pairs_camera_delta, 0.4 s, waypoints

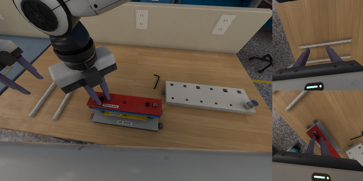R -114 27 358, 0 56 83, 80 -49 33, 22. L -449 -28 453, 0 56 83, 14 -82 55, 73. Camera 449, 0 -56 -83

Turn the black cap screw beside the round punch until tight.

R: position x=+2 y=-4 z=+3 rotation rx=-0.1 ry=-27.6 rz=-41.1 grip=-4 | L: position x=+0 y=+0 z=+0
